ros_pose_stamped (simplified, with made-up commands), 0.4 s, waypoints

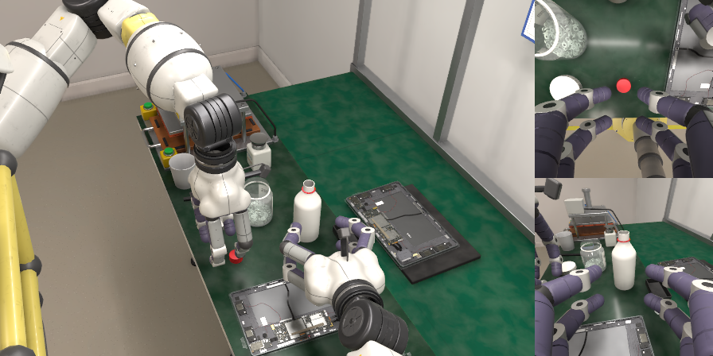R 731 50 109, 20 92 -35, 98 -21 0, 75, tips 29 -50 234, 29 50 235, -29 50 235, -29 -50 235. L 540 156 72, 0 0 -100, -3 -100 0, 44, tips 29 35 235, 29 -35 235, -29 -35 235, -29 35 235. Camera 316 -658 998, 29 70 -66, 92 -38 0
right_pose: {position: {x: 0.7306, y: 0.0498, z: 0.1095}, orientation: {x: -0.638, y: -0.516, z: -0.446, w: 0.359}}
right_gripper: {position: 0.0750}
right_thumb: {thumb_x: 0.0295, thumb_y: -0.0502, thumb_z: 0.2342}
right_index: {index_x: 0.0295, index_y: 0.0504, index_z: 0.2347}
right_middle: {middle_x: -0.0295, middle_y: 0.0504, middle_z: 0.2347}
right_ring: {ring_x: -0.0295, ring_y: -0.0504, ring_z: 0.2347}
left_pose: {position: {x: 0.5397, y: 0.1561, z: 0.0720}, orientation: {x: -1.000, y: 0.013, z: 0.002, w: 0.001}}
left_gripper: {position: 0.0444}
left_thumb: {thumb_x: 0.0295, thumb_y: 0.0353, thumb_z: 0.2347}
left_index: {index_x: 0.0295, index_y: -0.0347, index_z: 0.2347}
left_middle: {middle_x: -0.0295, middle_y: -0.0347, middle_z: 0.2347}
left_ring: {ring_x: -0.0295, ring_y: 0.0352, ring_z: 0.2346}

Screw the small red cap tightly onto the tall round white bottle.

right_pose: {position: {x: 0.7307, y: 0.0499, z: 0.1096}, orientation: {x: -0.638, y: -0.516, z: -0.445, w: 0.359}}
right_gripper: {position: 0.0753}
right_thumb: {thumb_x: 0.0295, thumb_y: -0.0505, thumb_z: 0.2343}
right_index: {index_x: 0.0295, index_y: 0.0508, index_z: 0.2348}
right_middle: {middle_x: -0.0295, middle_y: 0.0508, middle_z: 0.2348}
right_ring: {ring_x: -0.0295, ring_y: -0.0508, ring_z: 0.2348}
left_pose: {position: {x: 0.5396, y: 0.1581, z: 0.0338}, orientation: {x: -0.998, y: 0.060, z: 0.000, w: -0.002}}
left_gripper: {position: 0.0432}
left_thumb: {thumb_x: 0.0295, thumb_y: 0.0343, thumb_z: 0.2348}
left_index: {index_x: 0.0295, index_y: -0.0337, index_z: 0.2347}
left_middle: {middle_x: -0.0295, middle_y: -0.0336, middle_z: 0.2347}
left_ring: {ring_x: -0.0295, ring_y: 0.0342, ring_z: 0.2346}
